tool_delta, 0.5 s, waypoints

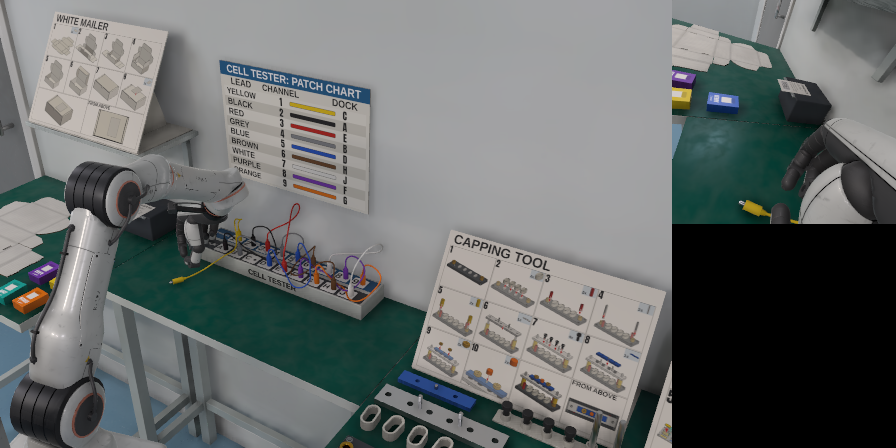R -383 929 1471, -21 97 -10, -43 -1 90, 8, tips 25 46 155, 25 88 157, 9 62 105, -14 57 94, -30 56 85. Base. Camera 983, 0 49 87, 100 1 0

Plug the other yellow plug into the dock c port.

R508498557501500495501t500500500i500500500m500500500r500500500l500500500 B500500500
